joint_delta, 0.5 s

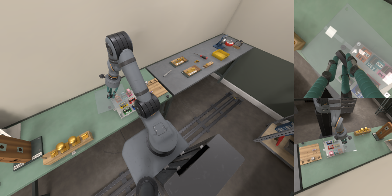R joints 7 -9 33 116 31 36 59, 572 99 155, 7 34 -94, 98 -19 1, 25. Torso joints 826. Base. Camera -1 129 840, 47 -32 -82, -56 -83 0

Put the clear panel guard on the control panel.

R607517529519460533297475
